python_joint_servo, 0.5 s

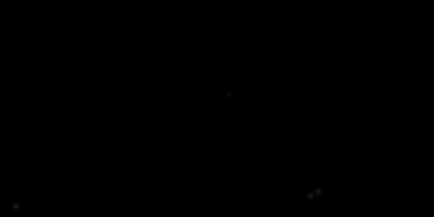R joints 27 6 133 -61 76 -72, 401 -476 381, -56 -67 -50, -82 36 44, 80. L joints -16 39 117 0 24 16, 652 81 112, 0 0 -100, 0 100 0, 80. Torso joints 824. Camera 1247 -330 1028, -55 31 -78, 39 92 9
right.servo_j([0.468, 0.097, 2.319, -1.057, 1.328, -1.255])
right.gripper.move(0.080)
left.servo_j([-0.274, 0.676, 2.043, -0.008, 0.418, 0.280])
left.gripper.move(0.080)
torso.move(0.824)

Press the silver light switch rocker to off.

right.servo_j([0.458, 0.098, 2.315, -1.046, 1.335, -1.256])
left.servo_j([-0.274, 0.676, 2.043, -0.007, 0.418, 0.279])
